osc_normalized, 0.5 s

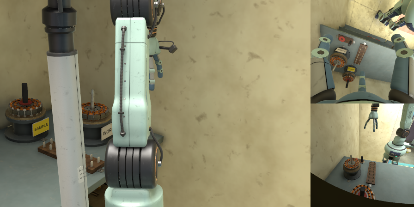R 280 -358 377, 0 0 -100, 0 100 0, 142, tips 0 -82 147, 71 41 147, -71 41 147. Base. Camera -602 621 806, 60 -71 -37, -74 -66 7

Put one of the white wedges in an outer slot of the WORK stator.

[0.000, 0.000, 0.000, 0.000, 0.000, 0.000, -1.00, 0.000, 0.000, 0.000, 0.000, 0.000, 0.000, 0.000, 0.000, 0.000, 0.025, -0.544, 0.275]
